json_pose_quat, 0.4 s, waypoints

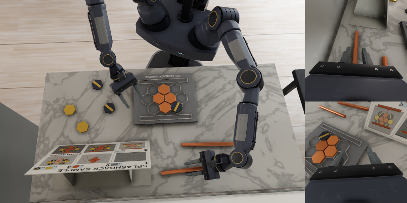R 557 -28 84, 36 68 -64, 88 -47 -1, 67. L 731 309 54, 40 -67 -62, -86 -52 0, 33. Base. Camera 897 208 1091, -34 -15 -93, -41 91 1
{"right": {"position": [0.557, -0.028, 0.084], "rotation": [0.220, -0.778, -0.463, -0.364], "gripper": 0.067}, "left": {"position": [0.731, 0.309, 0.054], "rotation": [0.216, 0.783, -0.442, 0.379], "gripper": 0.033}, "base": [0.000, 0.000, 0.000]}

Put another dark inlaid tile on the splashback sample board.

{"right": {"position": [0.603, -0.141, 0.068], "rotation": [0.164, -0.836, -0.351, -0.387]}, "left": {"rotation": [0.216, 0.784, -0.442, 0.379]}}
